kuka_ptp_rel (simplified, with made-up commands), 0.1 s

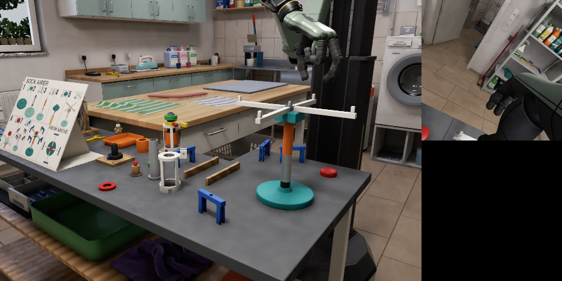R joints -13 30 97 42 -111 -56, 576 249 316, -2 4 -100, 1 100 4, 49, tips 19 23 149, 30 92 150, 8 91 150, -13 48 79. Torso joints 787. Base. Camera 1409 692 402, -67 -68 -28, -71 70 0

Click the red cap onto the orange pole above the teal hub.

PTP_REL {A1 -0.81, A2 -3.35, A3 3.51, A4 -0.97, A5 0.89, A6 1.21}
GRIP(63.9)
SET_thumb({thumb_x 0.0, thumb_y -1.0, thumb_z 0.1})
